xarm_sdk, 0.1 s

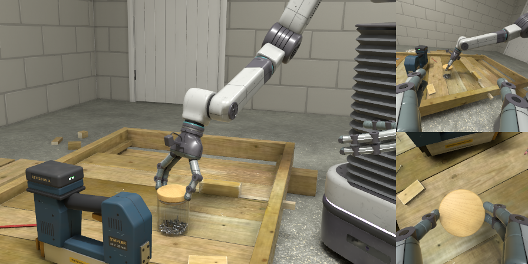R 693 -252 257, 38 14 -91, 35 -94 1, 76, tips 0 -48 145, 12 46 146, -12 45 147. L 440 92 459, 38 -91 -18, -91 -40 10, 126, tips 0 75 145, 12 -74 147, -12 -74 147. Camera 1117 634 658, -47 -85 -24, -88 48 2
right.set_servo_cartesian([693.0, -252.1, 257.3, 179.7, -23.8, 20.4])
right.set_gripper_position(513)
right.move_thumb(0.0, -47.7, 145.2)
right.move_index(11.5, 46.0, 146.3)
right.move_middle(-11.5, 45.1, 146.5)
left.set_servo_cartesian([440.3, 92.0, 458.5, 150.6, -78.0, -37.4])
left.set_gripper_position(850)
left.move_thumb(0.0, 75.2, 145.4)
left.move_index(11.5, -74.1, 146.5)
left.move_middle(-11.5, -74.1, 146.5)

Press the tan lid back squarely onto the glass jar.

right.set_servo_cartesian([693.1, -252.1, 257.6, 179.7, -23.9, 20.4])
right.set_gripper_position(412)
right.move_thumb(0.0, -20.7, 141.2)
right.move_index(11.5, 24.8, 144.3)
right.move_middle(-11.5, 24.3, 144.4)
left.set_servo_cartesian([440.2, 91.9, 458.4, 150.6, -78.0, -37.5])
